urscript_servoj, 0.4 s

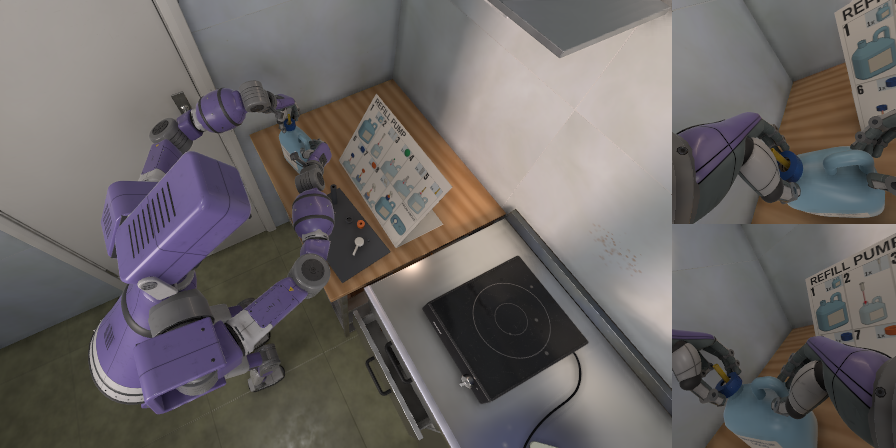R joints 101 -12 -82 58 -135 26 -84, 563 352 949, -14 86 -50, 99 17 1, 22, tips 15 28 125, 21 65 126, 4 65 125, -12 66 122. L joints 81 71 -35 99 52 -85 49, 545 459 975, 0 0 -100, -84 -54 0, 48, tips 15 -15 124, 23 -78 125, 6 -78 125, -10 -40 65. Torso joints 374. Base. Camera 321 -403 1870, 18 43 -88, 88 -47 -5
servoj([1.7705, -0.2138, -1.4274, 1.0127, -2.3559, 0.4458, -1.4744]) # right
rq_move(196) # right
set_thumb([0.015, 0.028, 0.125]) # right
set_index([0.021, 0.065, 0.126]) # right
set_middle([0.004, 0.065, 0.125]) # right
set_ring([-0.012, 0.066, 0.122]) # right
servoj([1.4219, 1.2404, -0.6056, 1.7217, 0.9037, -1.4873, 0.8541]) # left
rq_move(127) # left
set_thumb([0.015, -0.015, 0.124]) # left
set_index([0.023, -0.078, 0.125]) # left
set_middle([0.006, -0.078, 0.125]) # left
set_ring([-0.010, -0.040, 0.065]) # left
set_torso([0.374])
set_base([0.000, 0.000, 0.0000])

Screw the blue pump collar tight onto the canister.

servoj([1.7711, -0.2133, -1.4261, 1.0153, -2.3581, 0.4479, -1.4726]) # right
set_middle([0.004, 0.064, 0.125]) # right
servoj([1.5940, 1.0052, -0.7205, 1.6001, 0.5896, -1.9812, 1.4351]) # left
rq_move(126) # left
set_ring([-0.010, -0.040, 0.066]) # left
set_base([0.000, 0.000, 0.0005])
